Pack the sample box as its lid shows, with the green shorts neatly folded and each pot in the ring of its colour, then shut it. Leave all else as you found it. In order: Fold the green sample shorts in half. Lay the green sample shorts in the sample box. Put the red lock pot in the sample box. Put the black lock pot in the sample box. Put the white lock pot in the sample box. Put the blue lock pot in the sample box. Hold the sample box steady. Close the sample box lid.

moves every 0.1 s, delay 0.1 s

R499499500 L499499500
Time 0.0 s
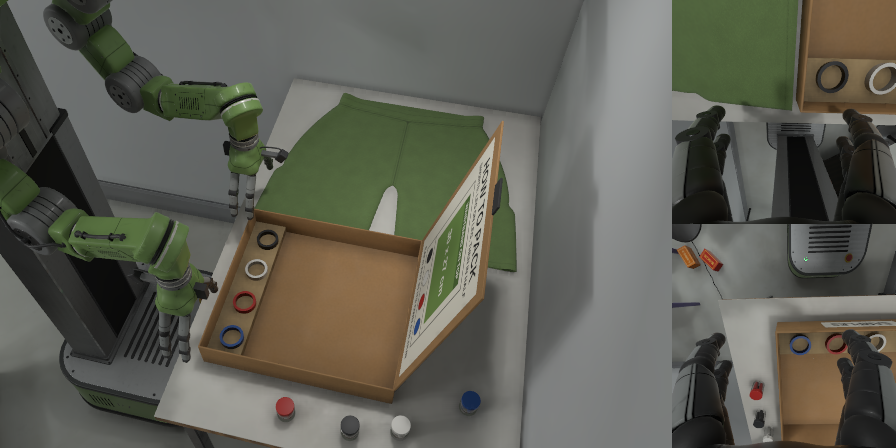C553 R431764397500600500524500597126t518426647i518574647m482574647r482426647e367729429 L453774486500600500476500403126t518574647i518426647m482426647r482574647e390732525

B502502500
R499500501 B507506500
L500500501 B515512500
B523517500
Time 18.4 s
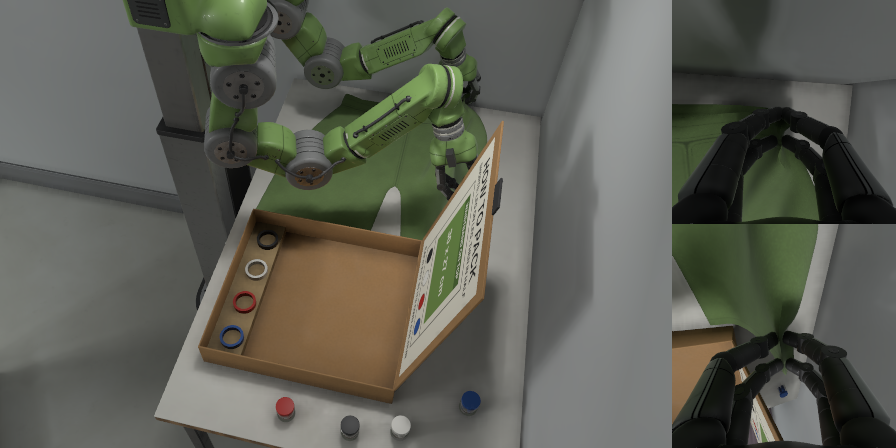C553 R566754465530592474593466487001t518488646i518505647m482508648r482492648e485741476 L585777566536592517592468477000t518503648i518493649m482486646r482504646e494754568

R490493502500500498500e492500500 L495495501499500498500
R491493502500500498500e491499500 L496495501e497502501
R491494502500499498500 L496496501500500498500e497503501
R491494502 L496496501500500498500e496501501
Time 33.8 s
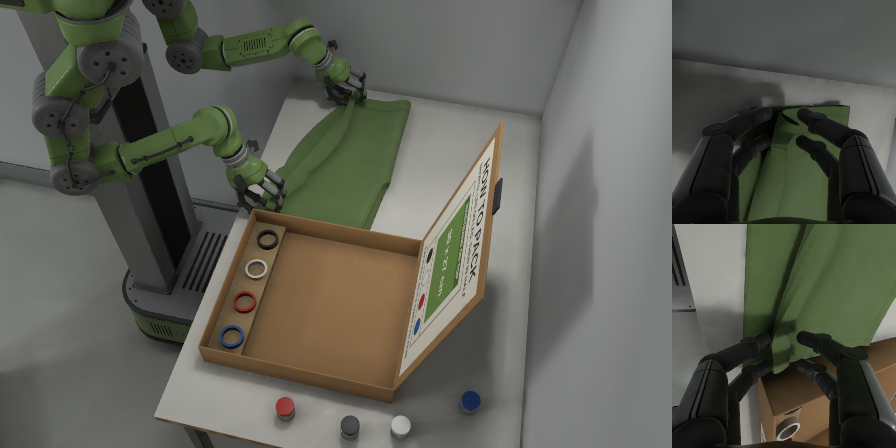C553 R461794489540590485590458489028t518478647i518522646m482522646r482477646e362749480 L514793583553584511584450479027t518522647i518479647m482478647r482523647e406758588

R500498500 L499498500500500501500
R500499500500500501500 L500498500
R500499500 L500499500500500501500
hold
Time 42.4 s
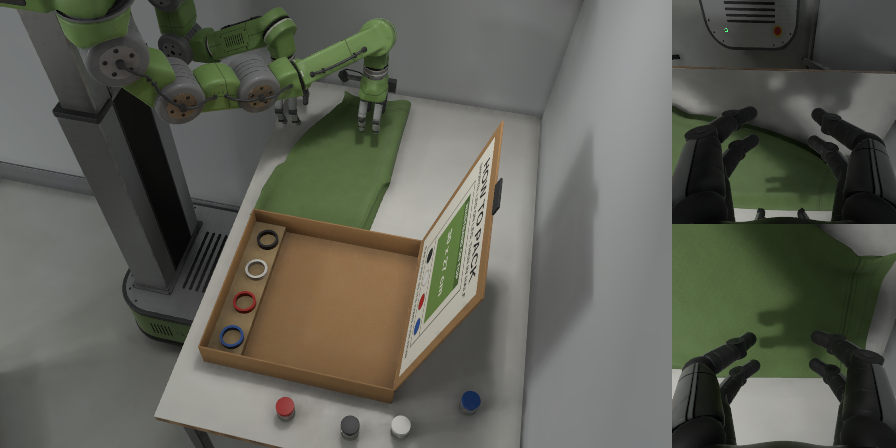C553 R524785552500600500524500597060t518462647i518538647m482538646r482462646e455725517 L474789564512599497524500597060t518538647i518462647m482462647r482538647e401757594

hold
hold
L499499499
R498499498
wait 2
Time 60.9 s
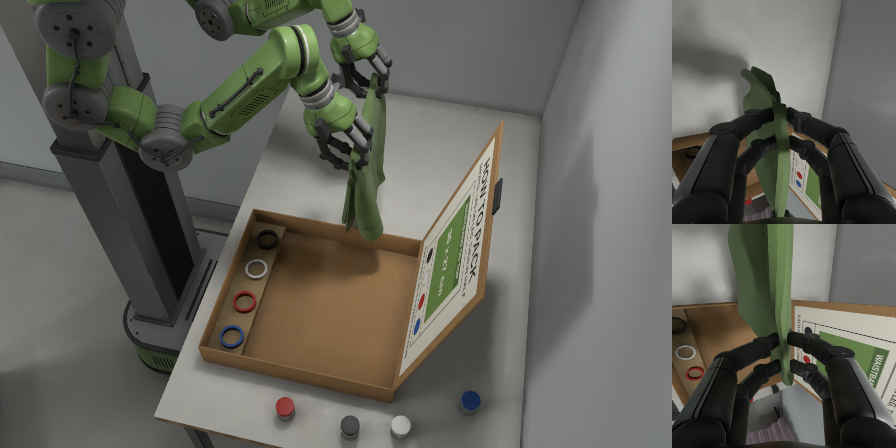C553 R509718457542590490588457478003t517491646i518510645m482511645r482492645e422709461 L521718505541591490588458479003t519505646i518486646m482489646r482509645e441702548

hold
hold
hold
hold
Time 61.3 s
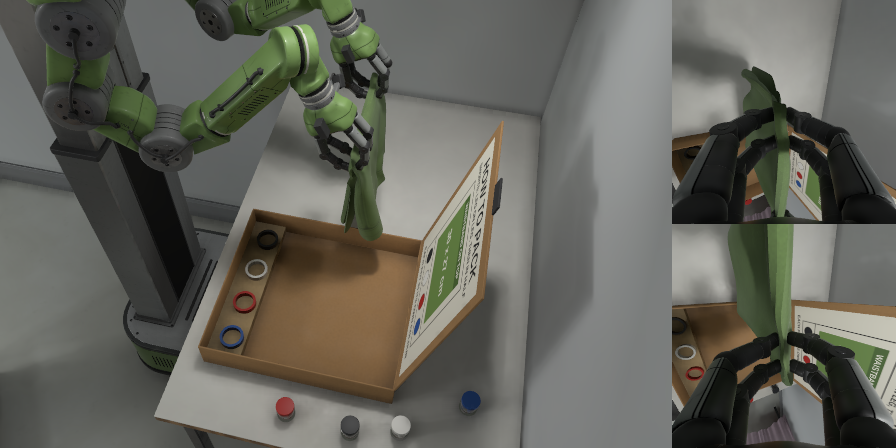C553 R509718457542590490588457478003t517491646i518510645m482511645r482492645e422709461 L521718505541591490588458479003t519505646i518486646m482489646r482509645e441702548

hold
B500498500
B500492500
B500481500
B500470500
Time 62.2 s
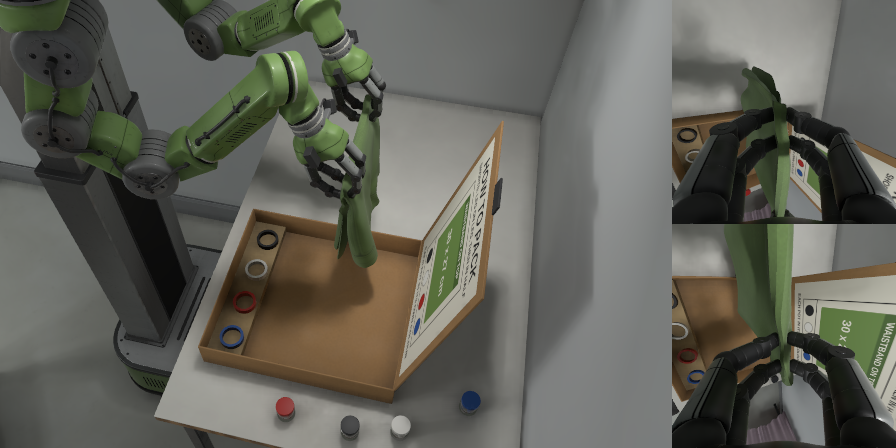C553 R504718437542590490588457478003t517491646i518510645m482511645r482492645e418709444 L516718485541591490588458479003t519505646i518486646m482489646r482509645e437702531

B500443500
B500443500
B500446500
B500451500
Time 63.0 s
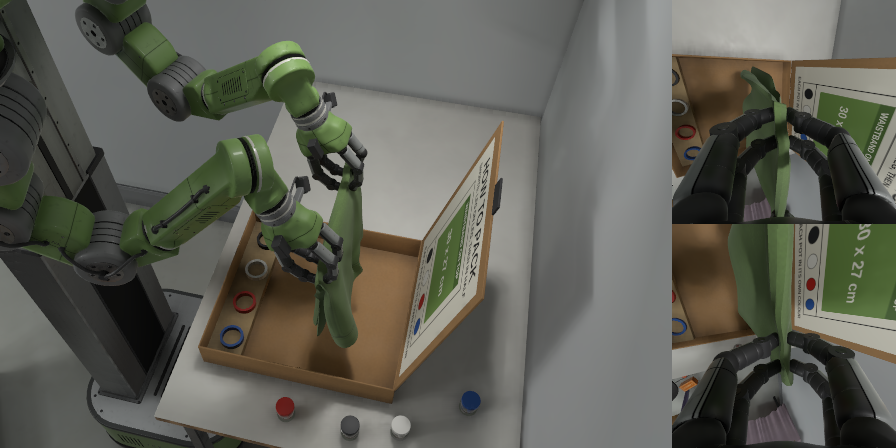C553 R494718395542590490588457478003t517491646i518510645m482511645r482492645e408709401 L506718444541591491588458479003t519505646i518486646m482489646r482509645e426702488

hold
hold
hold
hold
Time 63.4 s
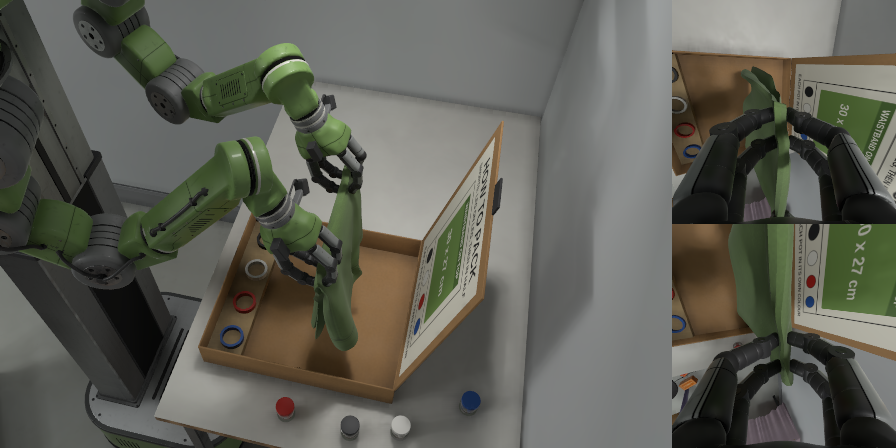C553 R494718394542590490588457478003t517491646i518510645m482511645r482492645e407709399 L506718442541591490588458479003t519505646i518486646m482489646r482509645e426702486

hold
hold
hold
hold
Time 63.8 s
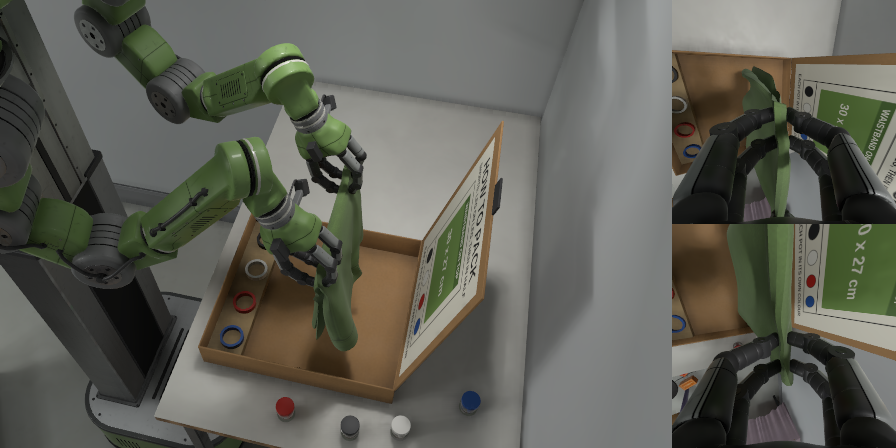C553 R494718393542590490588457478003t517491646i518510645m482511645r482492645e407709399 L506718442541591490588458479003t519505646i518486646m482489646r482509645e426702485

hold
hold
L499499501
hold
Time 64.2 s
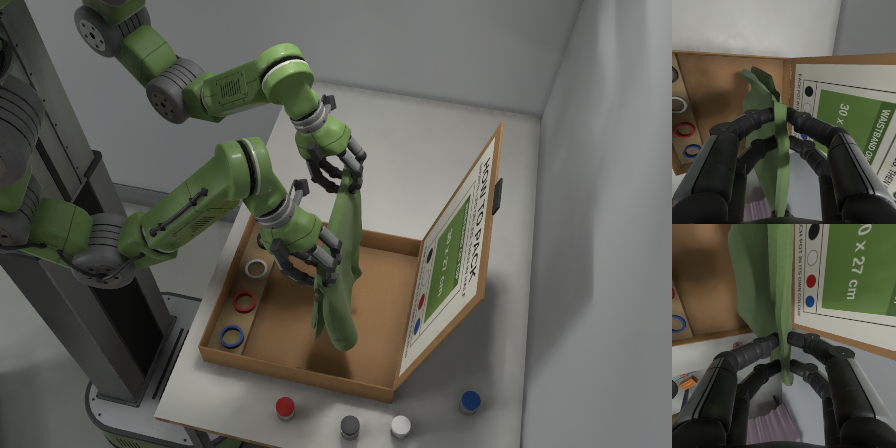C553 R494718394542590490588457478003t517491646i518510645m482511645r482492645e407709398 L506718442541591490588458479003t519505646i518486646m482489646r482509645e426702485

hold
hold
hold
hold
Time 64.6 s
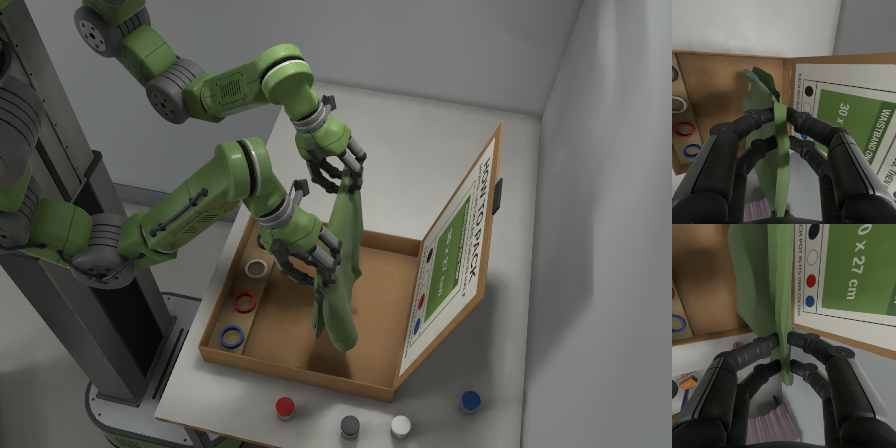C553 R494718394542590490588457478003t517491646i518510645m482511645r482492645e407709399 L506718442541591490588458479003t519505646i518486646m482489646r482509645e426702485

hold
hold
hold
R500501500 L501501500
R502503500500500501500 L502504500500501500500
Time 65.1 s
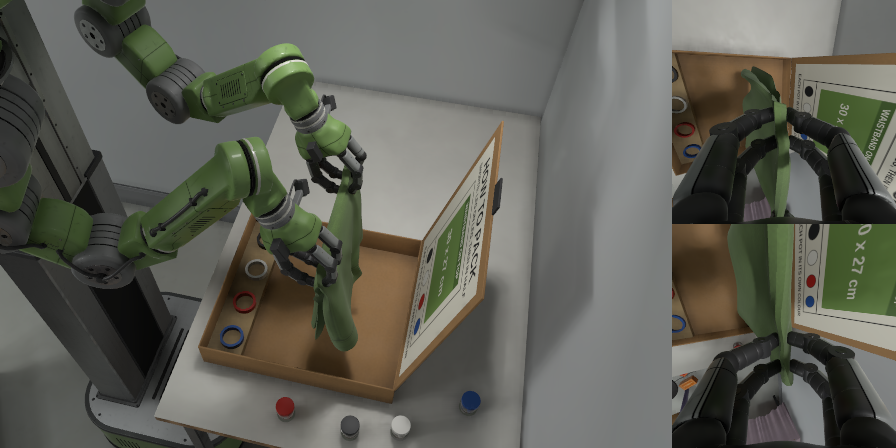C553 R494718394542590490588457478003t517491646i518510645m482511645r482492645e407709399 L506718442541591490588458479003t519505646i518486646m482489646r482509645e426702485

R503504499 L503505500
R504505499 L504505500
R504506499500501500500 L505505500500500501500
R504505499 L505505500
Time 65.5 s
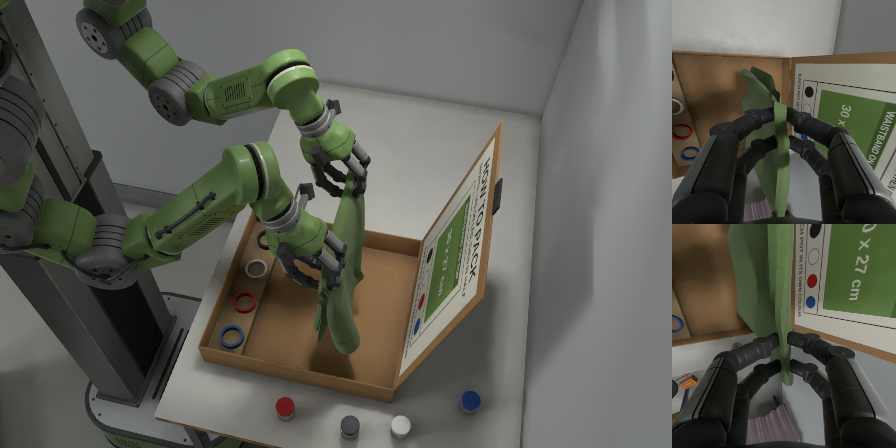C553 R496721393540591490588458478003t517491646i518510645m482511645r482492645e408709398 L508721442541591490588458478003t519505646i518486646m482489646r482509645e427703485

R505506499500500500500 L505506499
R506507499 L506507499
R507507498 L507507499
R508509498500500501500 L508508499500501501500
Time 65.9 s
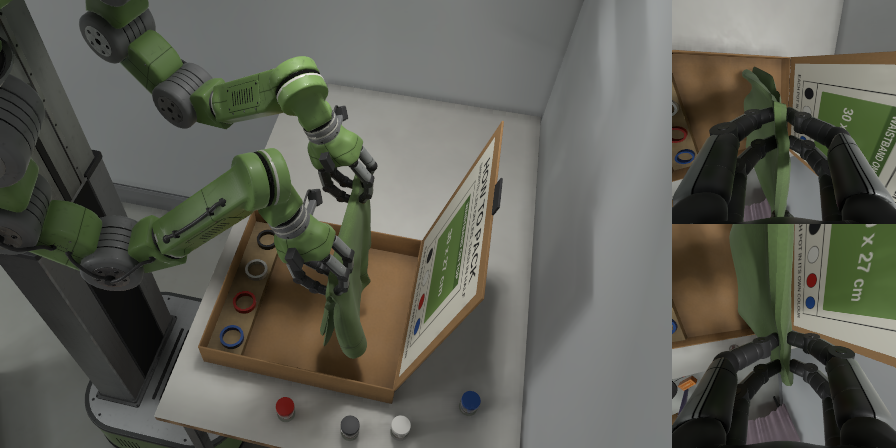C553 R499724393540591490588459478003t517491646i518510645m482511645r482492645e410710398 L511724441540591490588459478003t519505646i518486646m482489646r482509645e429704484

R509509498 L509509499
R510508498 L510509499
R510508498501501500500 L510508498500500500500
R510508498 L511507498
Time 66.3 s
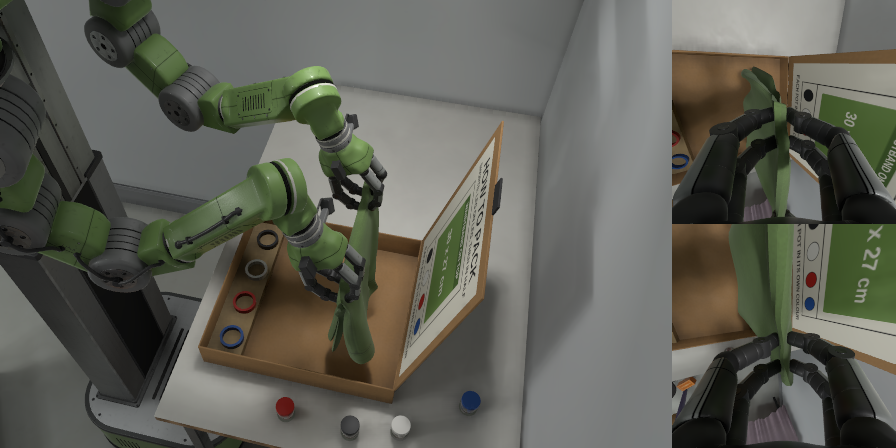C553 R503728392539592490589460478003t517491646i518510645m482511645r482492645e413711398 L515728440539592490589460478003t519505646i518486646m482489646r482509645e431704483

R510508497500500501500 L510507498
R510506497 L510507498500500501500
R510505497 L510506498
R510505497 L510505498
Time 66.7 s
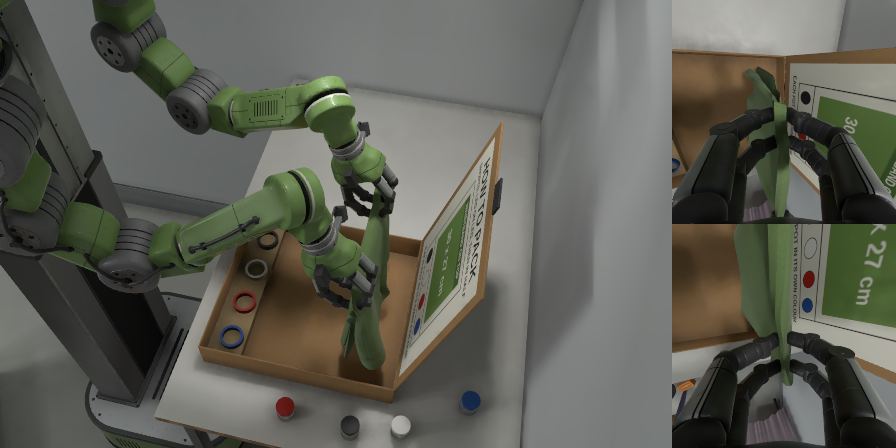C553 R509732390538592490590461478003t517491646i518510645m482511645r482492645e417711398 L521732439538592491590461478003t519505646i518486646m482489646r482509645e435704481

R509505498 L510504498
R508504498500500500500 L509503499
R508503498 L508503499500501500500
R507502498 L507502499
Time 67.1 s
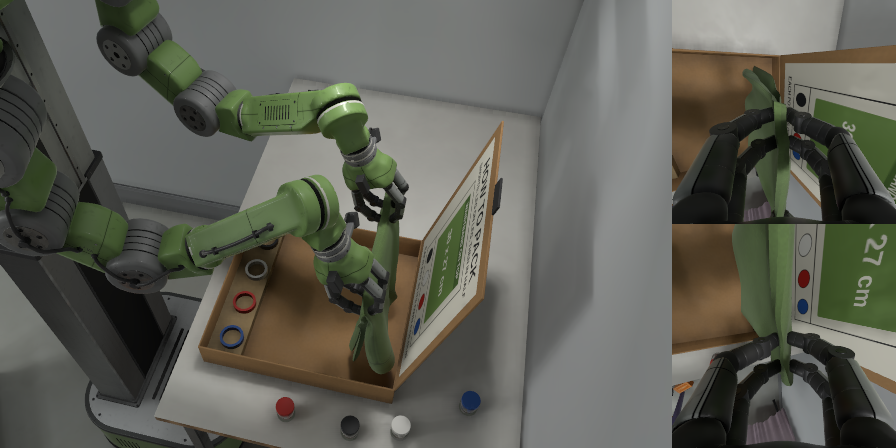C553 R513735389537592491590462478003t517491646i518510645m482511645r482492645e420711397 L526734438537592491590461478003t519505646i518486646m482489646r482509645e439704479

R506501498500501500500 L506502499500500500500
R505501499 L505501499
R505500499500500500500 L505500499
R504501499 L504500499
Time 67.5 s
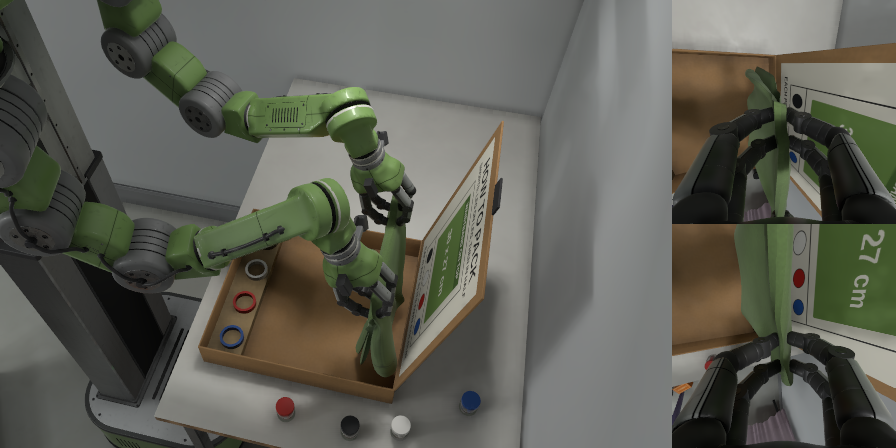C553 R516736389537593490590462478003t517491646i518510645m482511645r482492645e423710397 L528736437537592491590462478003t519505646i518486646m482489646r482509645e441704478

R503501499 L503501500
R502500499 L503500500500501501500
R501499499
L499499500500500500500
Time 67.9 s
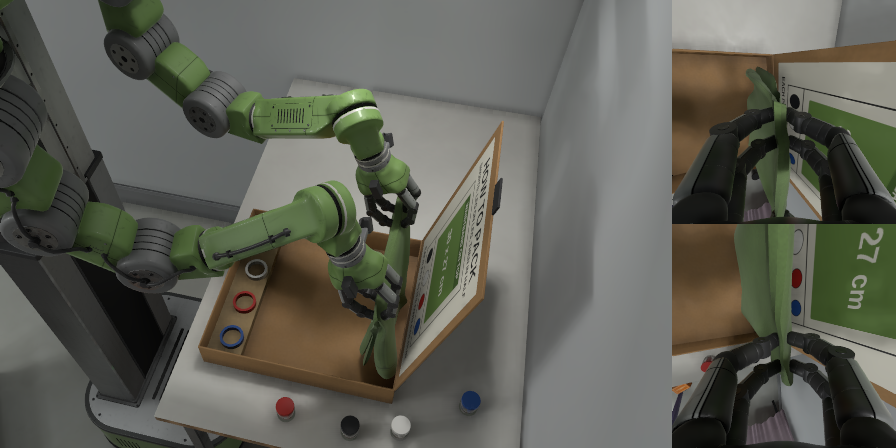C553 R518736388537593491590462478003t517491646i518510645m482511645r482492645e425710397 L531736436536593491590462477003t519505646i518486646m482489646r482509645e443703477

hold
hold
L499498501
hold
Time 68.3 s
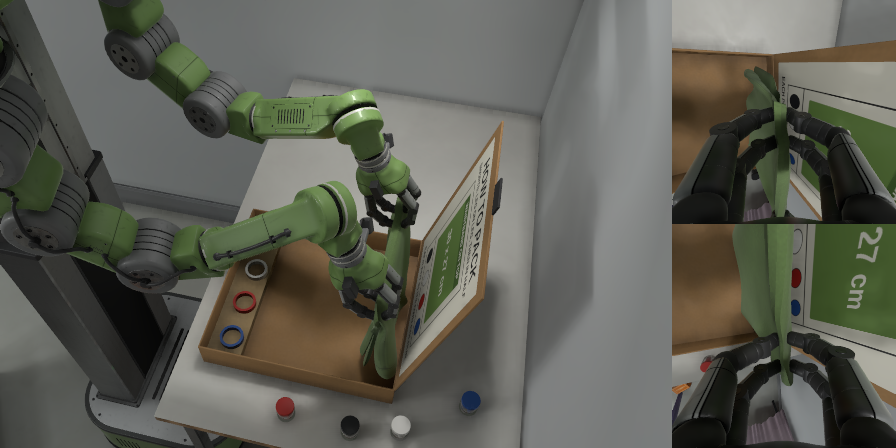C553 R519736388537593491590462478003t517491646i518510645m482511645r482492645e425710397 L531736436536593491590463478003t519505646i518486646m482489646r482509645e444703477

hold
hold
hold
hold
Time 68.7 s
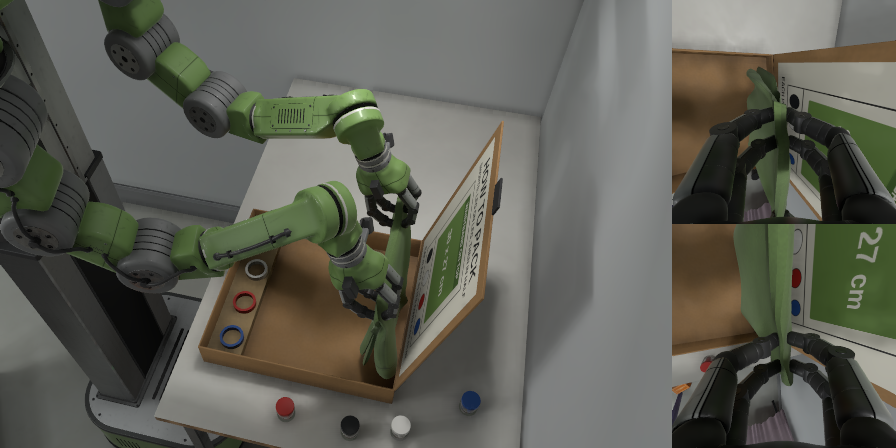C553 R519736388537593491590462478003t517491646i518510645m482511645r482492645e425710397 L531736436536593491590463478003t519505646i518486646m482489646r482509645e444703477

hold
hold
hold
hold
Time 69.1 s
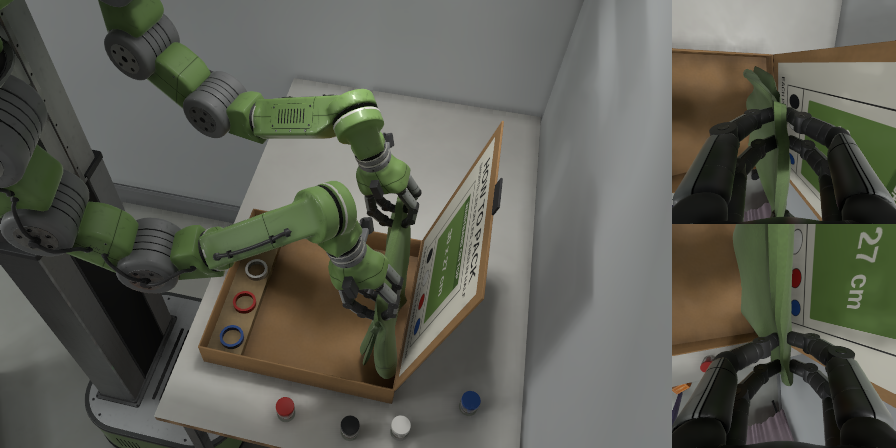C553 R519736388537593491590462478003t517491646i518510645m482511645r482492645e425710397 L531736436536593491590463478003t519505646i518486646m482489646r482509645e444703477

hold
hold
hold
hold
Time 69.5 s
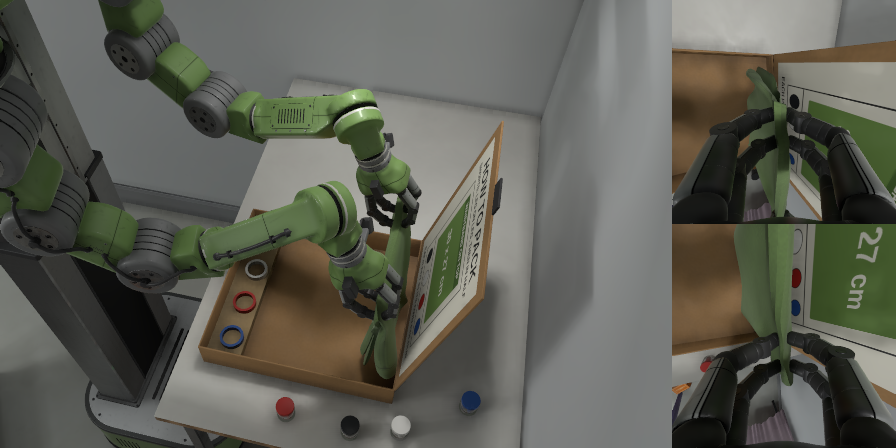C553 R519736388537593491590462478003t517491646i518510645m482511645r482492645e425710397 L531736436536593491590463478003t519505646i518486646m482489646r482509645e444703477

hold
hold
hold
hold
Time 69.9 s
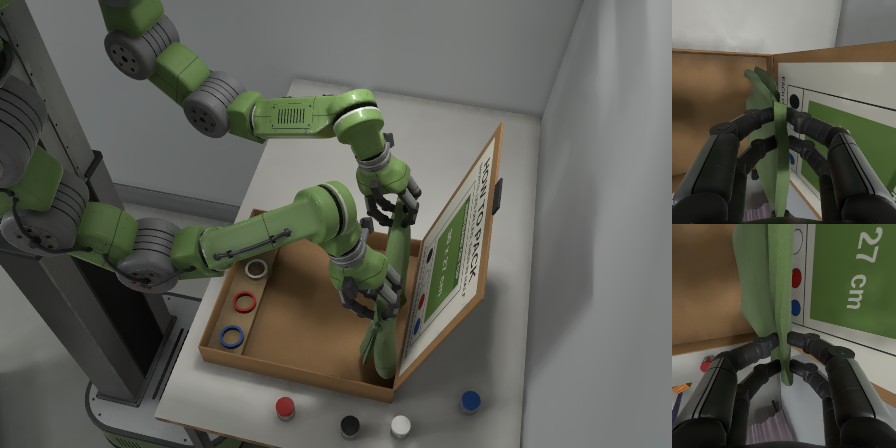C553 R519736388537593491590462478003t517491646i518510645m482511645r482492645e425710397 L531736436536593491590463478003t519505646i518486646m482489646r482509645e444703477

hold
hold
hold
hold
hold
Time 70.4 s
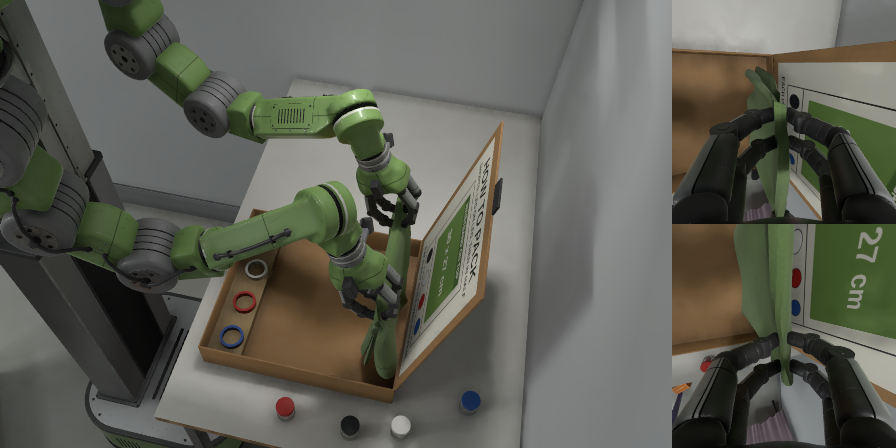C553 R519736388537593491590462478003t517491646i518510645m482511645r482492645e425710397 L531736436536593491590463478003t519505646i518486646m482489646r482509645e444703477

hold
hold
R500500500501500501500 L500500501
R502501501 L502501501500500501500
R504501500500501502500 L504501501500500502500
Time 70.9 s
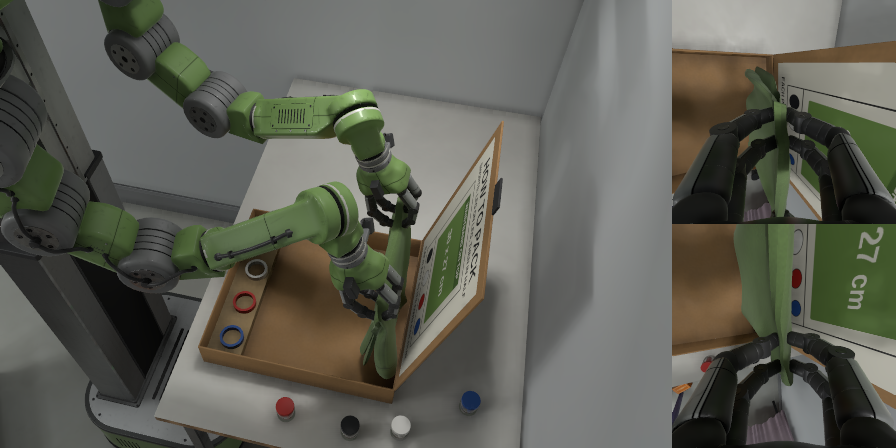C553 R519737388536593491590463478003t517491646i518510645m482511645r482492645e425709397 L531737436536593491590463478003t519505646i518486646m482489646r482509645e444703477

R505501499500501503500 L505502500501500502500
R505503499501500503500m500465478 L505503499501501503500
R505504498501500503500 L506503499500501504500
R505504498501500503500 L506503499500500504500
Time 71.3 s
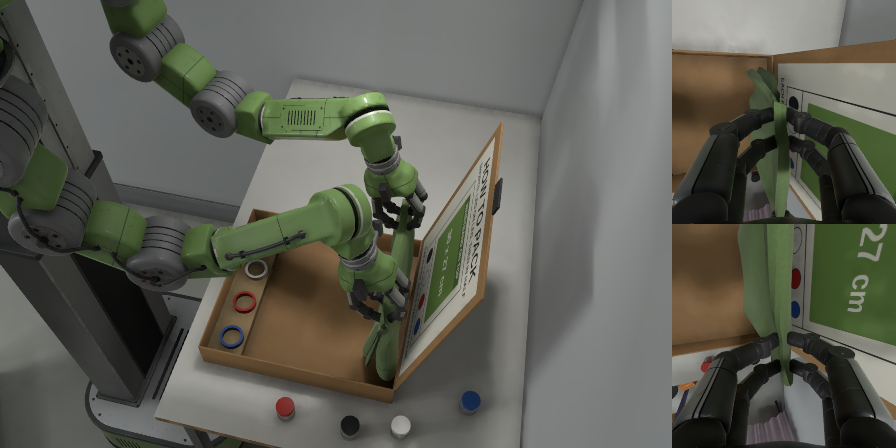C553 R521738388532594492591467477003t517491646i518510645m482511645r482492645e429708396 L533738436533594492591466477003t519505646i518486646m482489646r482509645e447701476

R506503498501500503500 L505503499501500503500
R505502499501500503500 L504503499501500503500
R504502499501500503500 L504502499
R503502499 L503501499500501502500
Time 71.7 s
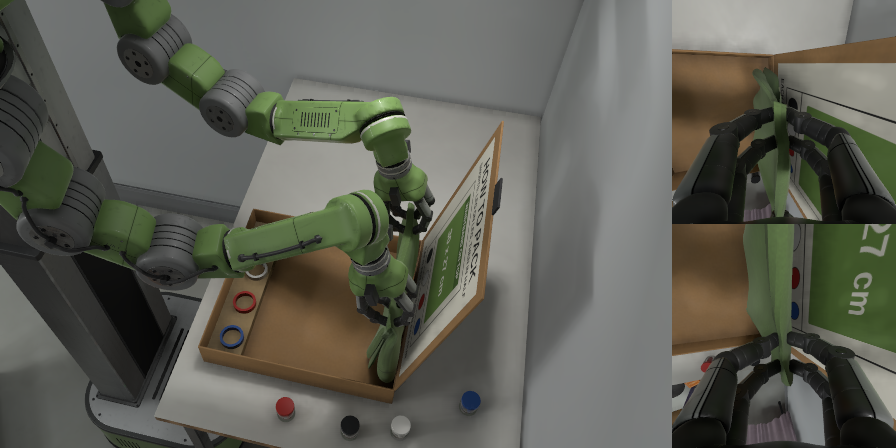C553 R524740387527596493593472477003t517491646i518510645m482511645r482492645e434705396 L536740435528596493593472477003t519505646i518486646m482489646r482509645e452699474

R502501500500500501500 L502501500
L500500501500500501500
R496500501 L496500501
R482503504 L482502504
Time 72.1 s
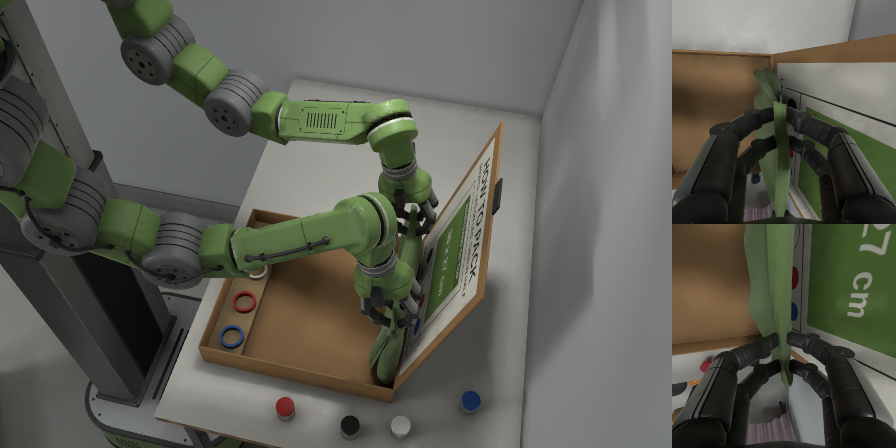C553 R526741387525597494594474477003t517491646i518510645m482511645r482491645e436704395 L538741435525597493594474477003t519505646i518486646m482489646r482509645e454698473

R467507507 L467507508
R457513510 L457513510
R454519510 L454519511
R456527510 L457527511
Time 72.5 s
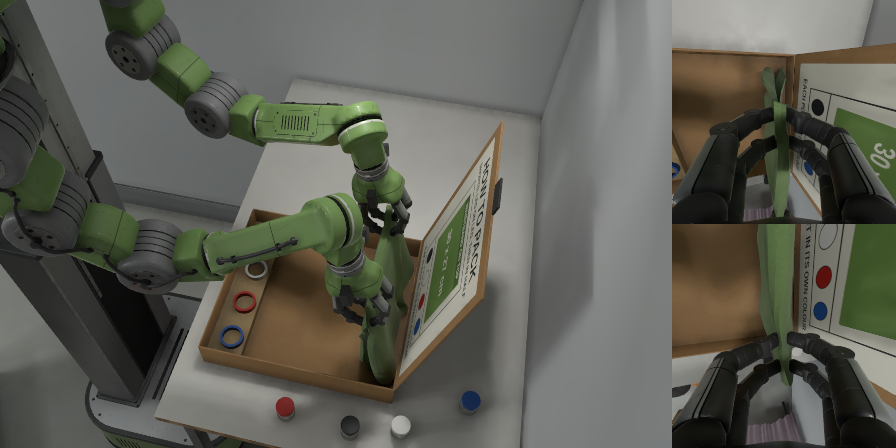C553 R514745390526596494594474477003t517491646i518510645m482511645r482491645e425710397 L526745438526596493594474477003t519505646i518486646m482489646r482509645e444704478

R460533509 L461533509
R463537508 L463537509
R465537508 L464537509
R465536508 L465536508
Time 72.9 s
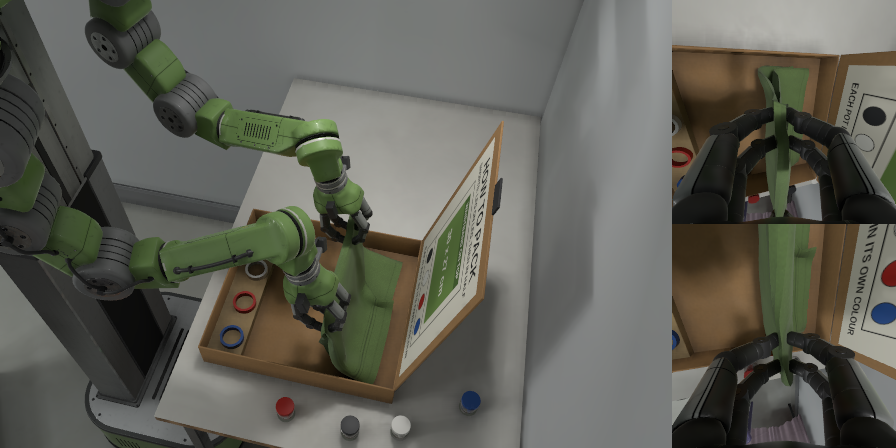C553 R494760394526596494594474477003t517491646i518510645m482511645r482491645e405718398 L506761443525596494594474477003t519505646i518486646m482489646r482509645e427711486

R465534508 L466535508
R468531507 L469532507
R472529506 L472529507
R477527505 L477526506
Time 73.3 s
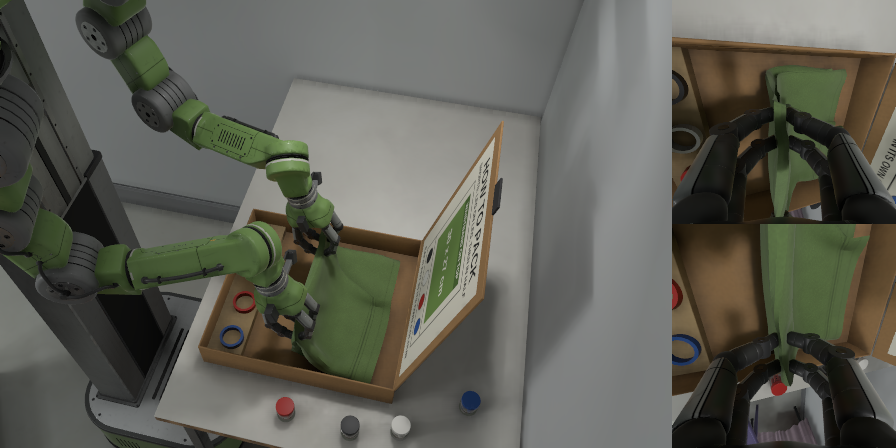C553 R480775398526596494594474477003t517491646i518509645m482511645r482491645e389721398 L492775446525596494594474477003t519505646i518486646m482489646r482509645e414715493

R481524504 L480523504
R484519504 L485519504
R488515503 L488516503
R491511502 L491511502
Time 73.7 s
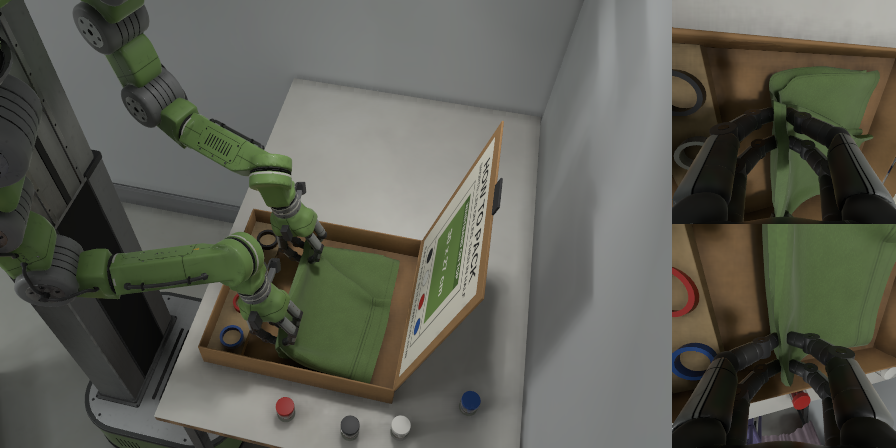C553 R472785400525597494594474477003t517491646i518509645m482511645r482491645e380721397 L485785448525597494594474477003t519505646i518486646m482489646r482509645e408717498

R494507501 L493507502
hold
R498501500
hold
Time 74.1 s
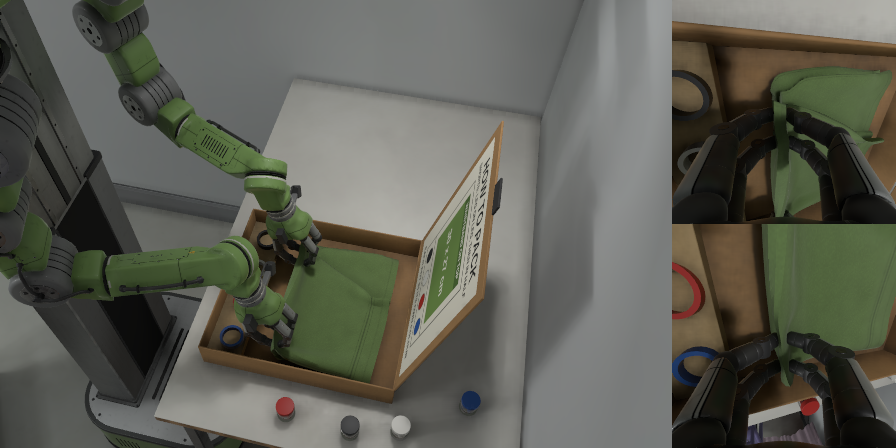C553 R470788400525596494594474477003t517491646i518509645m482511645r482491645e378721397 L483788449525597493594474477003t519505646i518486646m482489646r482509645e406717499

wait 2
R498500500 L498501501
R497501501500500501500 L497502501
R495503501500499501500 L495503502500500501500
R494504501500498501500 L494504502
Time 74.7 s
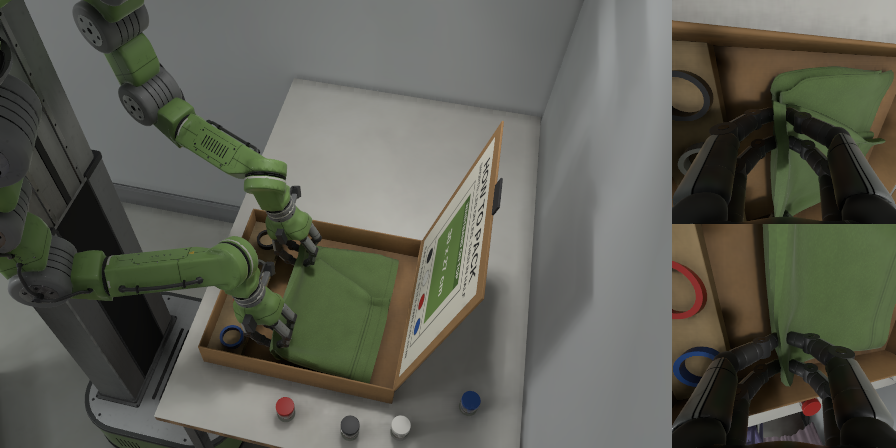C553 R470788401525597494594474477003t517491646i518509645m482511645r482491645e378721397 L482788449525597493594474477003t519505646i518486646m482489646r482509645e406717500

R493504502500498501500 L493504502501501501500
R493504502501498501500 L492505502501501501500
R493505502501498501500 L492505502500500502500
R493504501500498501500 L493504502
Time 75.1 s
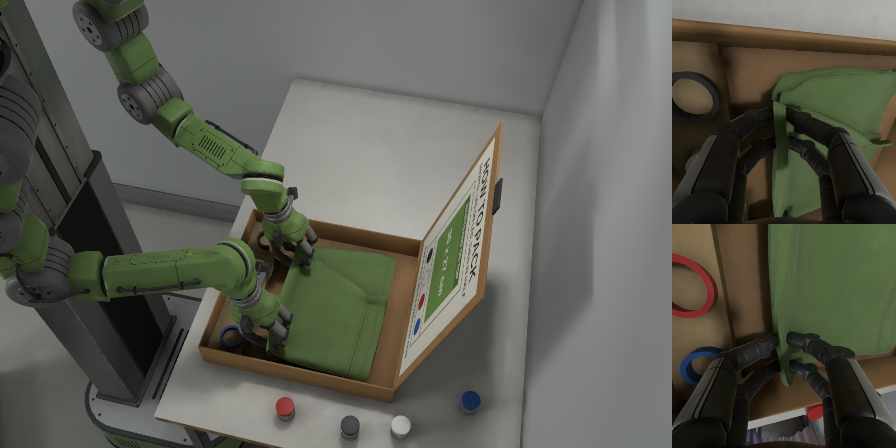C553 R467790401524597495595476480003t517491646i518509645m482511645r482491645e376721397 L480791450524597494594475476003t519505646i518486646m482489646r482509645e405717500

R495503501500498501500 L495503502
R496502501 L497502502
L498500501
hold
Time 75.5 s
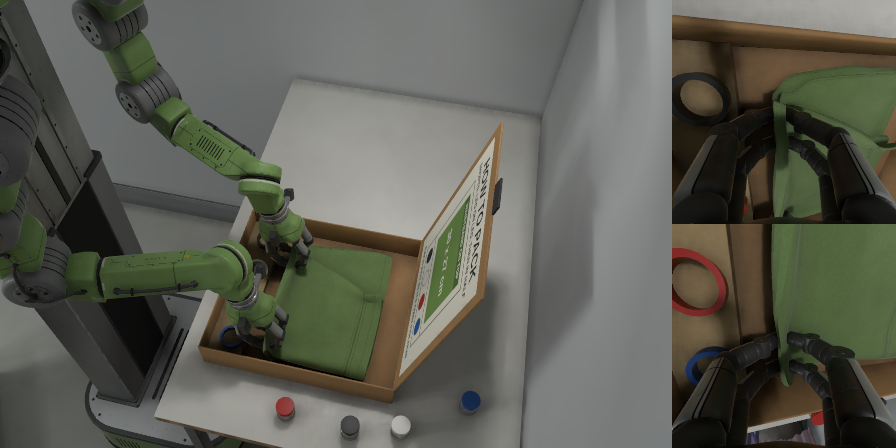C553 R465792402523597496596477483003t517491646i518509645m482511645r482491645e375721396 L477792450523597494594477477003t519505646i518486646m482489646r482509645e404717501

R499500500
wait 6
R499500500500500501500 L499500500500501501500r500464476
Rt501519489i500473484m500474485r500527483 Lt500482489i500530483m500529483r500473484
R499499500500500501500t501496498i500499497m500499498r500501497 L500499501501500501500t500506498i500505496m500503496r500499497
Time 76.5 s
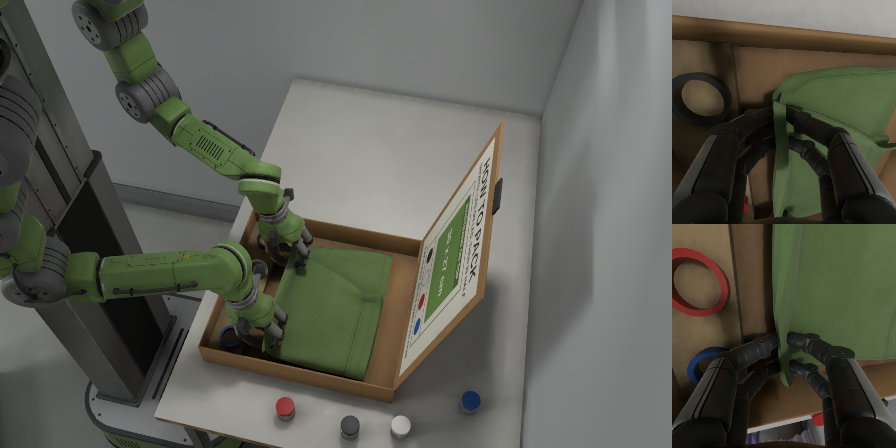C553 R465792402522597496596477483003t517491646i518509645m482511645r482491645e375721396 L477792450522597494594477477003t519505646i518486646m482489646r482509645e404717501

Rt501477501i500523502m500522502r500477501 Lt500526501i500482501m500479501r500523502
R500499500500500501500t501473501i500529502m500527502r500472501 L499499500500500501500t500529501i500475501m500474501r500528502
R500498500500500502500t500477501i500528502m500527502r500472501 L499498500500500502500t500526501i500474501m500472501r500528501
R500497500t500491500i500513500m500512500r500487500 L499497500500500502500t500511500i500488500m500487500r500513500
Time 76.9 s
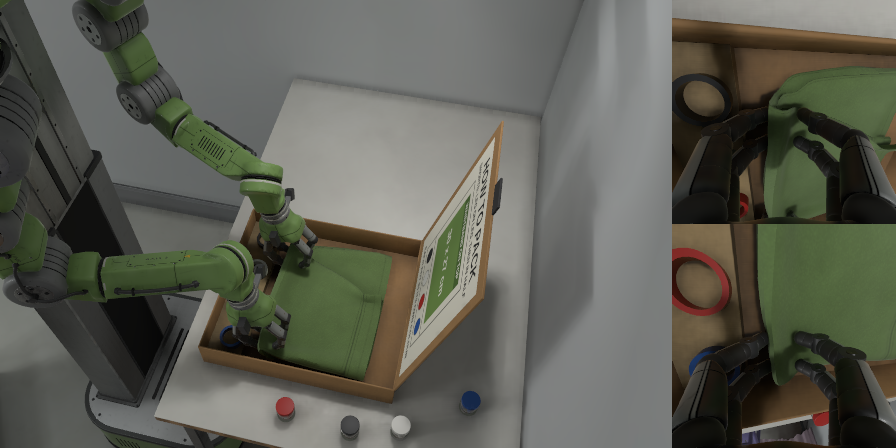C553 R465792402521598496596479483026t518477646i518519646m482520645r482481646e376721397 L477792450521598495595478476026t519521646i518480646m482480646r482519646e405717501

R499497501501500502500i500503500m500503500r500494500 L499497500500500502500t500503500m500497500r500504500
R498496501501500502500t500501500 L499496500501500502500t500499500i500501500r500499500
R499495500500500502500r500498500 L499495500501500502500
R499494500500500502500r500500501 L499495500500500502500
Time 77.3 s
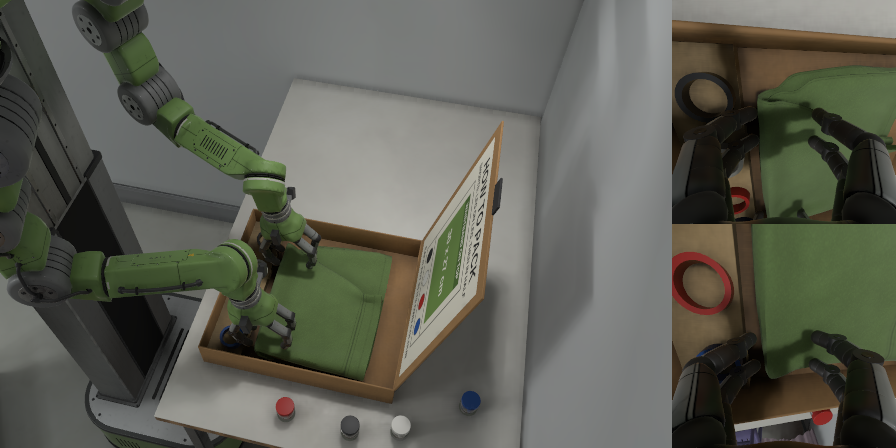C553 R465791402518598497597482483059t518462647i518538647m482538646r482462647e377721397 L477791450518598495595482476060t519538647i518462646m482462647r482538647e406717500

R499493500501500502500r500501500 L499494501500500502500
R499491500501500502500 L498491501501500503500
R499488501500500503500 L498488501501500503500
R498486501500500503500 L499486500501500503500
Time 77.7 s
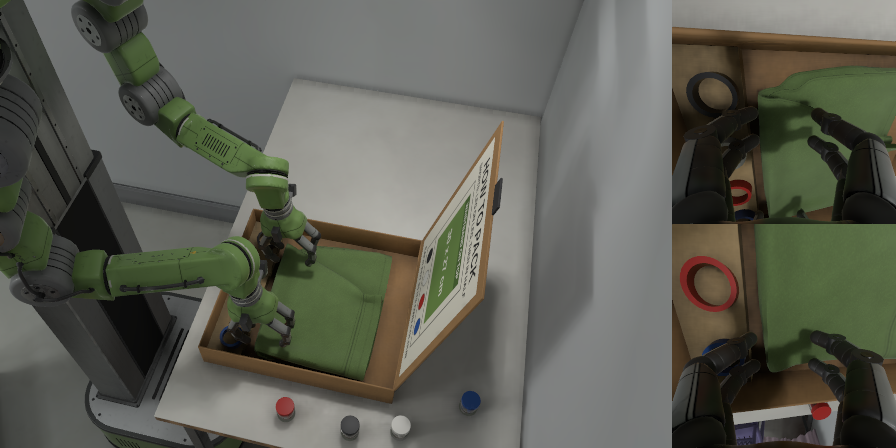C553 R464788402515599498597485483058t518463647i518537647m482537646r482462647e379721397 L477789451515599496596485476059t519538647i518463646m482463647r482538647e407717499

R498484501500500503500 L498484500501500503500
R498484500500500503500 L498484500
R498485500500500503500 L498485501500500502500
R497487501 L498486501500500502500
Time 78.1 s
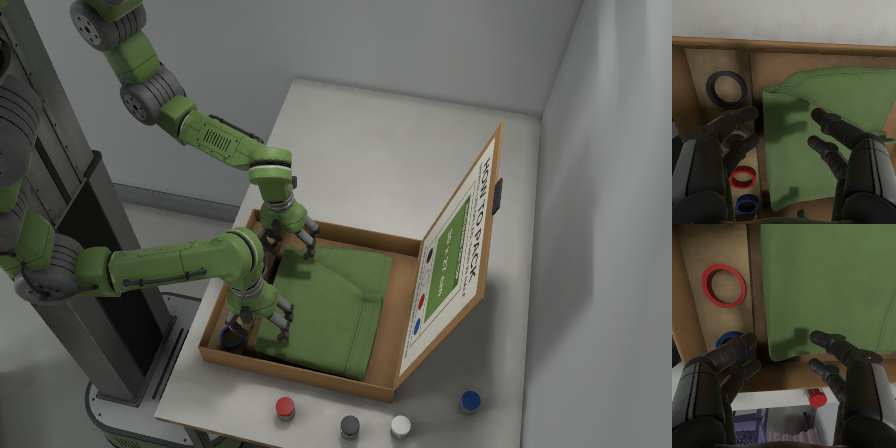C553 R464782402511599498598489483058t518463647i518537647m482537646r482463647e381720397 L476782451511599497596489476059t519538647i518463646m482463647r482537647e407715498

R498487501501500501500 L498488501501500502500
R498489500501500502500 L498489500
R499490500 L498490500501500501500
L499494500500500501500
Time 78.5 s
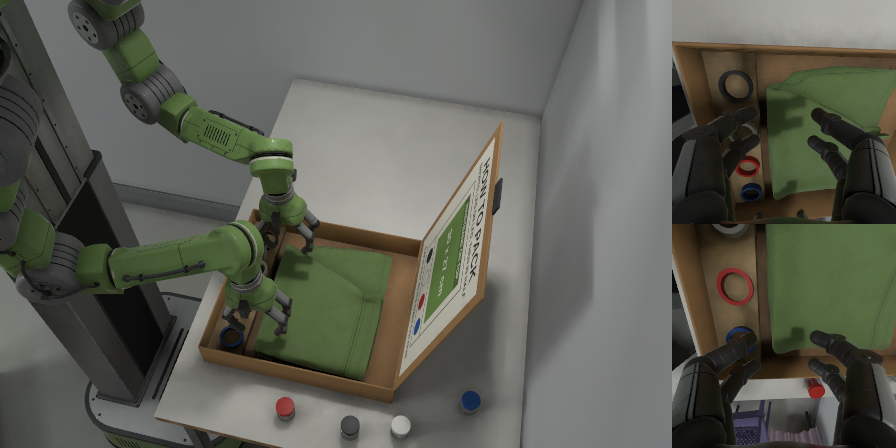C553 R463776402508600499598492483058t518463647i518537647m482537646r482463647e382720397 L475776451508600498597492476059t519538647i518463646m482463647r482537647e408714498

hold
hold
R499499501
B501500500
B508501500
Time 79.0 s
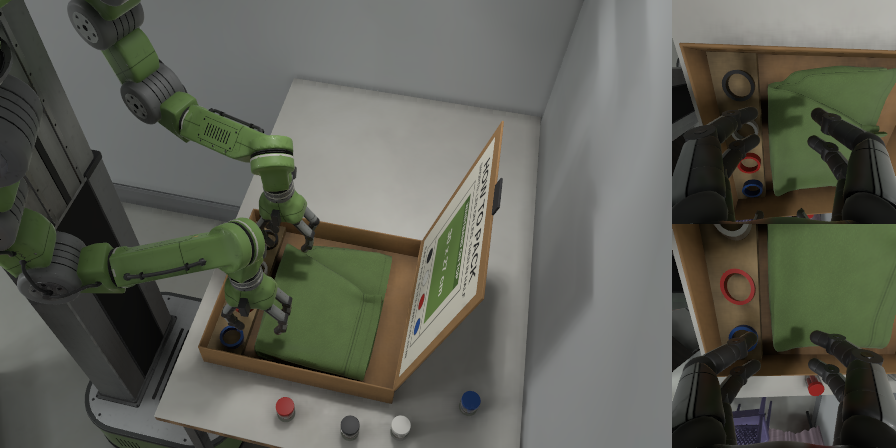C553 R463775402507600499598493483058t518463647i518537647m482537646r482463647e382720397 L475775451507600498597493476059t519538647i518463646m482463647r482537647e408714497

B521503500
B532505500
B536506500
B531505500
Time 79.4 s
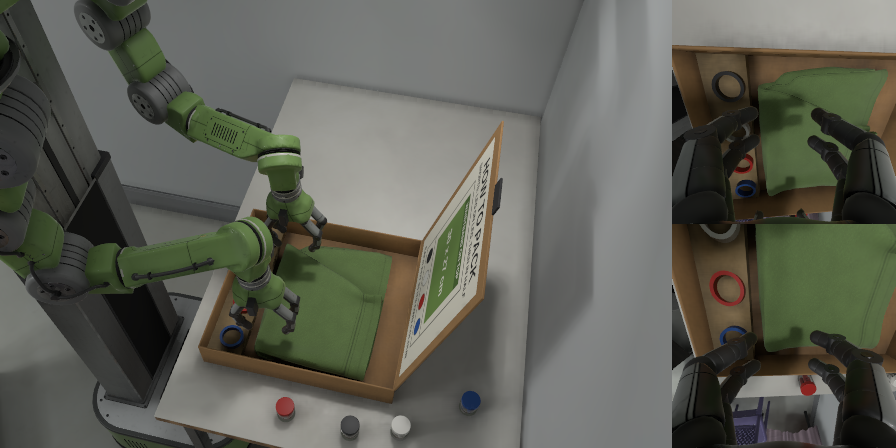C553 R467774402508600499598492483058t518463647i518537647m482537646r482463647e390720397 L479774451508600498597492476059t519538647i518463646m482463647r482537647e416714497

B518503500
hold
hold
hold
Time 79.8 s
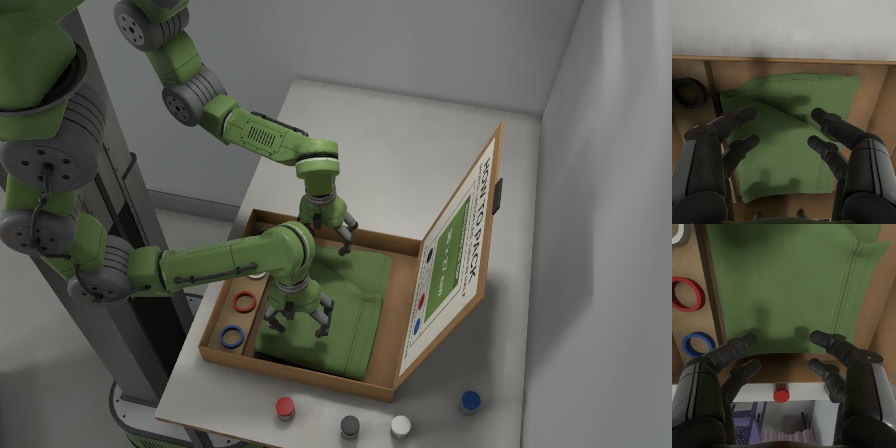C553 R483775401506600499598494483058t518463647i518537647m482537646r482463647e399720396 L495776449506600498597494476059t519538647i518463646m482463647r482537647e425714496

hold
hold
hold
hold
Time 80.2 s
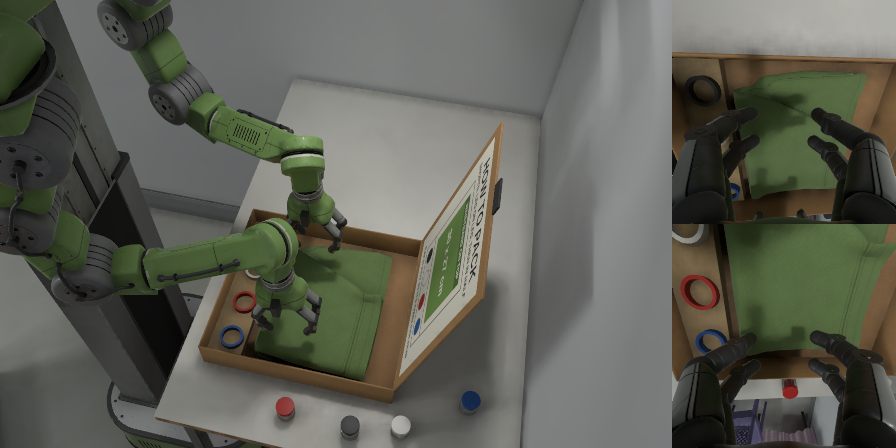C553 R478774401508600499598492483058t518463647i518537647m482537646r482463647e398720396 L490774450508600498597492476059t519538647i518463646m482463647r482537647e425714496

hold
hold
hold
hold
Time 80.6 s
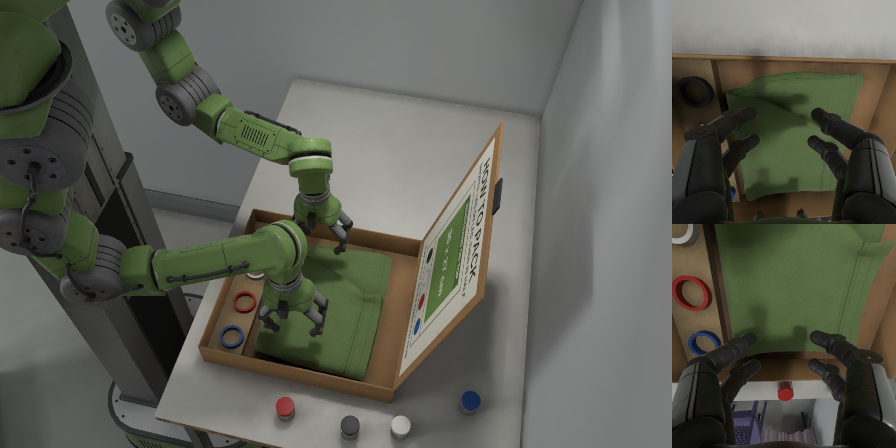C553 R480775401507600499598493483058t518463647i518537647m482537646r482463647e399720396 L492775450507600498597493476059t519538647i518463646m482463647r482537647e425714496

Re501499500 Le501508499
Re501498500 Le501513499
hold
hold
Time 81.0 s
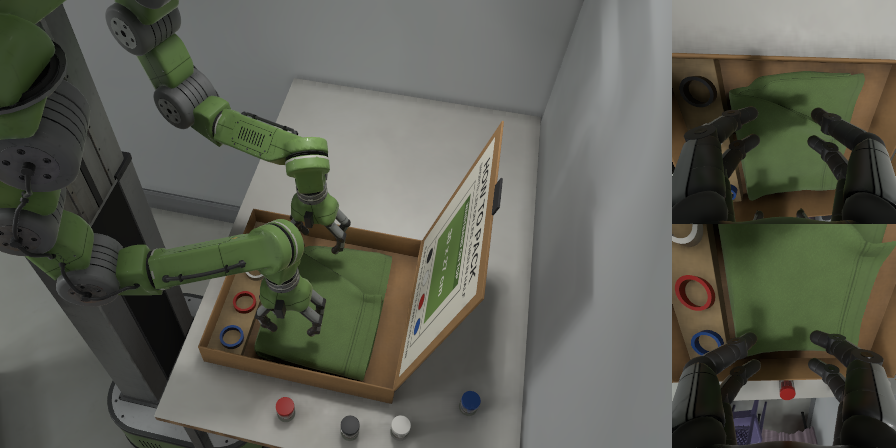C553 R479774401507600499598493483058t518463647i518537647m482537646r482463647e398719396 L491775450507600498597493476059t519538647i518463646m482463647r482537647e425717496

R499499498500497500500 L499497503
R498498495500495500500 L498495506
R497498494499494500500 L498494507
R498498494499493500500 L498493508500501499500
